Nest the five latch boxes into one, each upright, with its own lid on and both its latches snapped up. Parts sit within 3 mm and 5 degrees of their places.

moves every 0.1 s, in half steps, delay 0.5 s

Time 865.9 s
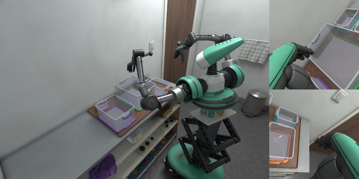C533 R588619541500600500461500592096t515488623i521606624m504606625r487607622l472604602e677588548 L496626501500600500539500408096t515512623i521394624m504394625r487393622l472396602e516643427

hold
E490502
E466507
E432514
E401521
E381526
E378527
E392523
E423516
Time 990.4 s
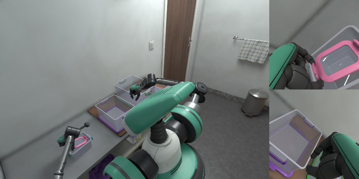C533 R491656459488599508418486556007t515531625i516563626m506544574r490540566l478539560e598639447 L388695390490599490580502440022t515479624i515428625m506455563r490457556l478458551e413670297

hold
hold
hold
hold
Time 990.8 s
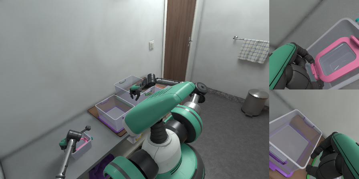C533 R491656459488599508418486556007t515531625i516563626m506544574r490540566l478539560e598639447 L388701390490599490580502440022t515479624i515428625m506455563r490457556l478458551e414671296

L499500501500502500500t501483496i502517496
L496500501500504500500t501486497i502514497
L496502501500506500500t501488498i502512498
L496504501501506501500t500490498i501510498
L499504501i501509498
L499504501501502499500t501492499
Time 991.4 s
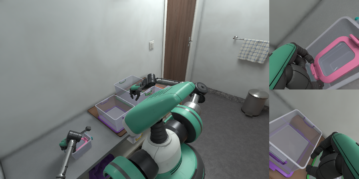C533 R491656459488599508418486556007t515531625i516563626m506544574r490540566l478539560e598639447 L388701390490599490580502439022t515479624i515428625m506455563r490457556l478458551e414671296

Lt501492499i501508499
hold
Lt501492499
Lt501493499i501508499l501501500
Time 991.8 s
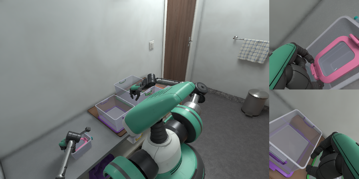C533 R491656459488599508418486556007t515531625i516563626m506544574r490540566l478539560e598639447 L387702391489599491577503437023t515479624i515427625m506455563r490457556l478458551e414671295

hold
hold
Lt500497499i500504499
Lt499500500i499500500l500499500
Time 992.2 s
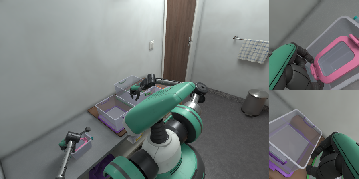C533 R491656459488599508418486556007t515531625i516563626m506544574r490540566l478539560e598639447 L387702391490599491577502436023t515479624i515427625m506455563r490457556l478458551e414671295

Lt500501500i500499500
Lt500501500i500498500
Lt501502500i501498500
Lt500503500i500497500
hold
Lt500502500
hold
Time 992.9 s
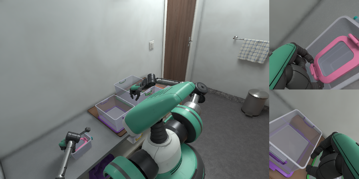C533 R491656459488599508418486556007t515531625i516563626m506544574r490540566l478539560e598639447 L387702391490599491577502436025t514481624i515425625m506455563r490457556l478458551e414671295

L500498500
L500496500
L500494500
L500488500
L500478500m500501504r500502503l500501501
L501466501m500501507r500503504l501503503
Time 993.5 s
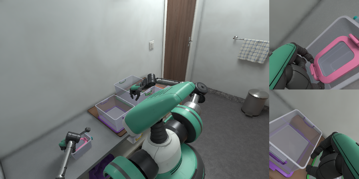C533 R491656459488599508418486556007t515531625i516563626m506544574r490540566l478539560e598639447 L387702391490599491577502436030t515484624i515422625m506455563r490457556l478458551e414671295

L501452501m500502507r500502506l501503505
L501450499m500500506l500501504
L501458499m500500505l500500503e493480507
L500472500r500500502
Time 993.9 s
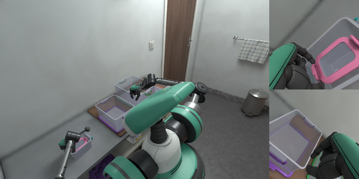C533 R491656459488599508418486556007t515531625i516563626m506544574r490540566l478539560e598639447 L387700391490599491577502436030t515484624i515422625m506456564r490458556l478458551e414671295

L499486499r500500502l501500502
Lr500500502
Lr500500502l500500502
Lr500500502
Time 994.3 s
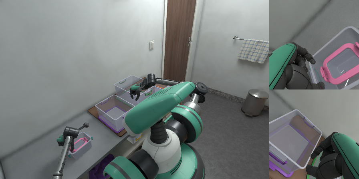C533 R491656459488599508418486556007t515531625i516563626m506544574r490540566l478539560e598639447 L387690391490599491577502436029t515484624i515422625m506457572r490460562l478460556e412668297

hold
Ll501500501
L500494500
L500486500
L500472500
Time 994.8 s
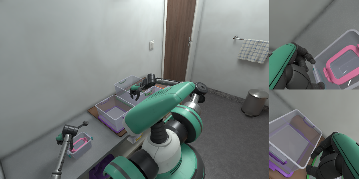C533 R491656459488599508418486556007t515531625i516563626m506544574r490540566l478539560e598639447 L387689391490599491577502436029t515484624i515422625m506457574r490460566l478460559e412667297

L500456500
L500440500
L501428501
L501428501
L500434500
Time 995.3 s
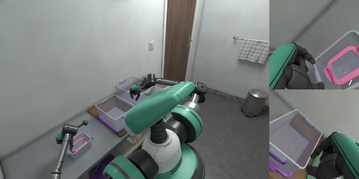C533 R491656459488599508418486556007t515531625i516563626m506544574r490540566l478539560e598639447 L387686391490599491577502436029t515484624i515422625m506457574r490460566l479460559e412666298

L500450500499502501500
L500464500
L500480500500500500500
L500490500
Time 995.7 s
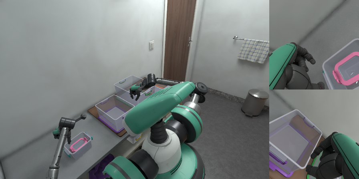C533 R491656459488599508418486556007t515531625i516563626m506544574r490540566l478539560e598639447 L387672391490599491577502436029t515484624i515422625m506457574r490460566l479460559e410662302

hold
hold
hold
hold
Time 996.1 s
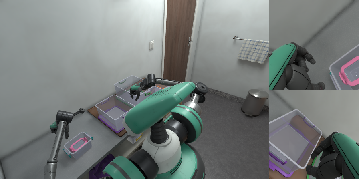C533 R491656459488599508418486556007t515531625i516563626m506544574r490540566l478539560e598639447 L387664391489599491577502436029t515484624i515422625m506457574r490460566l479460559e409659305

hold
B500498500
B501494500
B501489500
B501484500
B502479500
B503474500
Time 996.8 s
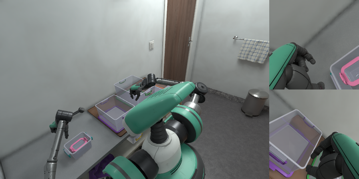C533 R491656459488599508418486556007t515531625i516563626m506544574r490540566l478539560e598639448 L387664391489599491577502436029t515484624i515422625m506457574r490460566l479460559e409659306

B503470500
B503466500
B503463500
B503459500
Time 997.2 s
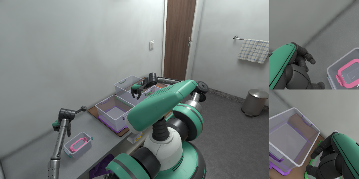C533 R495656464488599508418486556007t515531625i516563626m506544574r490540566l478539560e602639453 L391664396489599491577502436029t515484624i515422625m506457574r490460566l479460559e413659310

B504455500
B505451500
B505447499
B505444499
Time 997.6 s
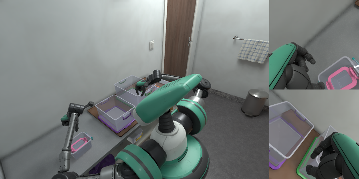C533 R504656475488599508418486556007t515531625i516563626m506544574r490540566l478539560e611639464 L400664407489599491577502436029t515484624i515422625m506457574r490460566l479460559e422659321

B505441500
B505439500
B505437500
B506435500
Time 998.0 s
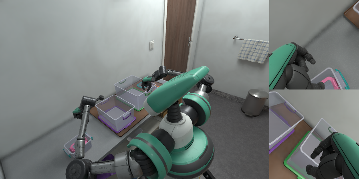C533 R517656491488599508418486556007t515531625i516563626m506544574r490540566l478539560e624639479 L413664423489599491577502436029t515484624i515422625m506457574r490460566l479460559e435659338

B506433500
B506432500
B506430500
B507429500
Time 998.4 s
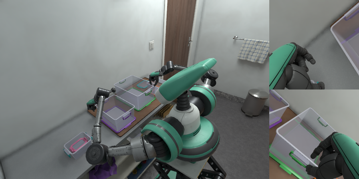C533 R534656511488599508418486556007t515531625i516563626m506544574r490540566l478539560e641639499 L430664443489599491577502436029t515484624i515422625m506457574r490460566l479460559e452659358

B507429499
B506429499
B506429500
B507429500
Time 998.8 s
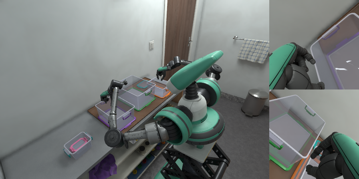C533 R552656534488599508418486556007t515531625i516563626m506544574r490540566l478539560e659639522 L448664465489599491577502436029t515484624i515422625m506457574r490460566l479460559e470659380

B507430500
B506431500
B506433500
B506434500
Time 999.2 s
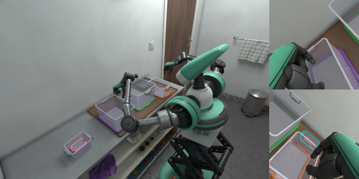C533 R572656557488599508419486556007t515531625i516563626m506544574r490540566l478539560e679639545 L468664489489599491577502436029t515484624i515422625m506457574r490460566l479460559e490659404

B506436500
B505438500
B505441499
B505443499
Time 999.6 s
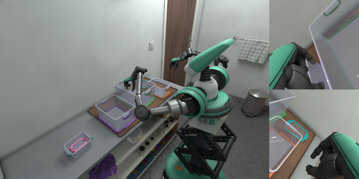C533 R591656580488599508419486556007t515531625i516563626m506544574r490540566l478539560e698639568 L486664512489599491577502436029t515484624i515422625m506457574r490460566l479460559e508659427

B505446500
B504450500
B504454500
B504457500
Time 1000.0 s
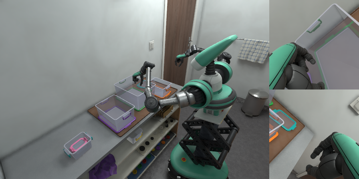C533 R608656601488599508419486556007t515531625i516563626m506544574r490540566l478539560e715639589 L503664533489599491577502436029t515484624i515422625m506457574r490460566l479460559e525659447

B504461500
B503465500
B503469500
B502473500
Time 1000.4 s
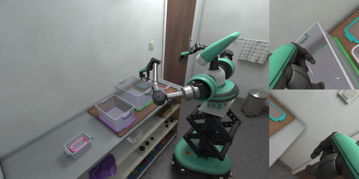C533 R622656618488599508419486556007t515531625i516563626m506544574r490540566l478539560e729639605 L517664550489599491576502436029t515484624i515422625m506457574r490460566l479460559e539659464

B502478500
B502482500
B501487500
B501492500
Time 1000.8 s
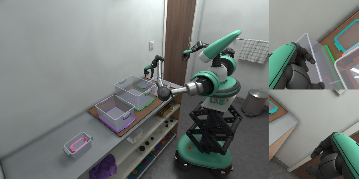C533 R631656630488599508419486556007t515531625i516563626m506544574r490540566l478539560e739639617 L527664562489599491577502436029t515484624i515422625m506457574r490460566l479460559e549659476

hold
hold
hold
hold
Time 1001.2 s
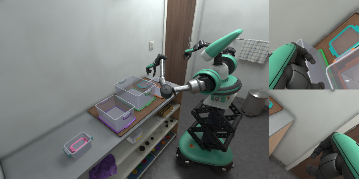C533 R637656636488599508419486556007t515531625i516563626m506544574r490540566l478539560e744639624 L532664568489599491577502436029t515484624i515422625m506457574r490460566l479460559e554659482

hold
L497504508t500498500i500502500
L490512518501500499500t500492500i500508500
L483522534503500497500t500488500i500512500
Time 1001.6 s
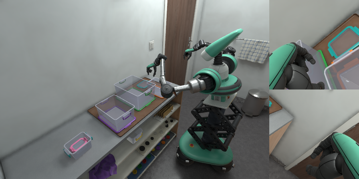C533 R637656636488599508419486556007t515531625i516563626m506544574r490540566l478539560e744639624 L532664568489599491577502436029t515484624i515422625m506457574r490460566l479460559e554659483

L476530549503500497500t500489500i500512500
L468538565504500496500t500490500i500506500
L464544575506500494500t500497500i500506500
L461550577506500494500t500497500
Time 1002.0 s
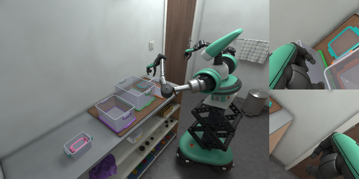C533 R637656636488599508419486556007t515531625i516563626m506544574r490540566l478539560e744639624 L532665570490599491576502436026t515482624i515425625m506457574r490460566l479460559e555660484

L463554576506500497500t501500500
L464560572506500497500t501494499i501507498m500500499r500500498l500500499
L467566566506500497500t501500500i500501500m500499500r500501500l500501500
L471574559506500497500t500497499i501504499m500500499r500500499
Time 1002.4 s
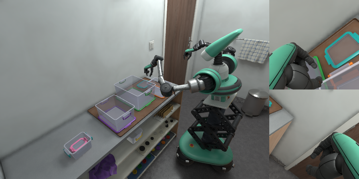C533 R637656636488599508419486556007t515531625i516563626m506544574r490540566l478539560e744639624 L525672583494600494577501436009t515470624i515435626m506457574r490460566l479460559e556662494

L474578551506500497500t499501501i499497501m500500501r500500501
L477572542504500499500
L481560535
L488544525503500500500i500499500
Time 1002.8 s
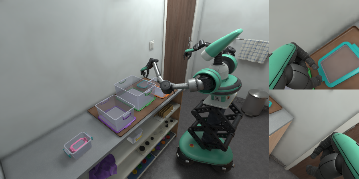C533 R637656636488599508419486556007t515531625i516563626m506544574r490540566l478539560e744639624 L518685599498600496576500435003t516467624i516442625m506457573r490460565l479461559e559664506

L493528516
L496512507
hold
hold
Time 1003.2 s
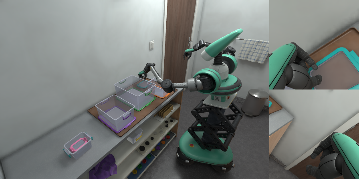C533 R637656636488599508419486556007t515531625i516563626m506544574r490540566l478539560e744639624 L513700608500600498576499435005t515468625i515439626m507457574r490460566l479461559e564667515

hold
L500504500
L500510503
L500520506e501500501
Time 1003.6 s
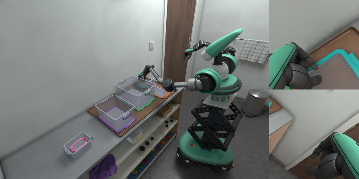C533 R637656636488599508419486556007t515531625i516563626m506544574r490540566l478539560e744639624 L512704611500600499576500435005t515468625i516439625m507457574r490460566l479461559e565667517

L500526506503500500500e501502501
L499528501e503508500
L500522500e504508501
L501518499e501508501
hold
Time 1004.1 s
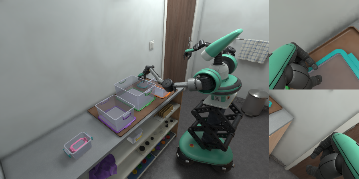C533 R637656636488599508419486556007t515531625i516563626m506544574r490540566l478539560e744639624 L512706611500600500576500435005t515468625i516439625m507457574r490460566l479461559e565667518

L499512499
Lt501500500
hold
hold
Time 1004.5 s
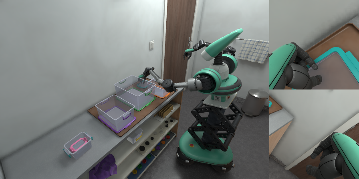C533 R637656636488599508419486556007t515531625i516563626m506544574r490540566l478539560e744638624 L512710612500600501576501435005t514468625i516439625m507457574r490460566l479461559e566669518

L496508501
L491504506t502500499
L482502513
L476500518
L476498521499498501500t500499500
L477492520t499500501i499497501
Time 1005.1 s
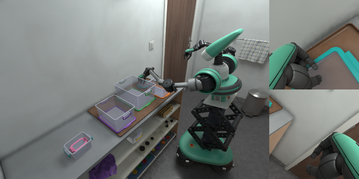C533 R637656636488599508419486556007t515531625i516563626m506544574r490540566l478539560e744639624 L512710612500600501576501435005t514468625i516439625m507457574r490460566l479461559e566668518

L484478513
L493466504i500499500
L499466499
L501472499
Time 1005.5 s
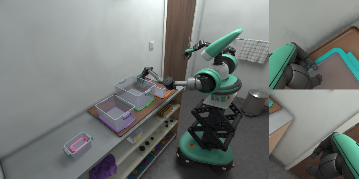C533 R637656636488599508419486556007t515531625i516563626m506544574r490540566l478539560e744639624 L508710615500600500576500436004t516468624i516440625m507457574r490460566l479461559e569664526

L501484499
L500494500
hold
hold
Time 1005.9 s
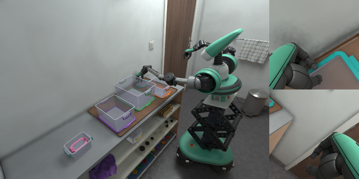C533 R637656636488599508419486556007t515531625i516563626m506544574r490540566l478539560e744638624 L506705617500600500577500436005t515468625i516439626m507457574r490460566l479461559e571659530

hold
Lt500501500i500498501
Lt499510502i499489502
Lt500522502i499471502
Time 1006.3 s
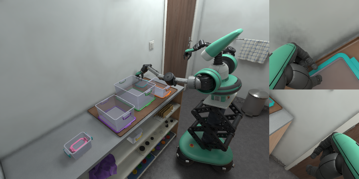C533 R637656636488599508419486556007t515531625i516563626m506544574r490540566l478539560e744638624 L506703617500600500577500436005t515468625i516439625m507457574r490460566l479461559e570658529

Lt500536500i499468500
Lt501532498i500469497
Li501481496
Lt500512497
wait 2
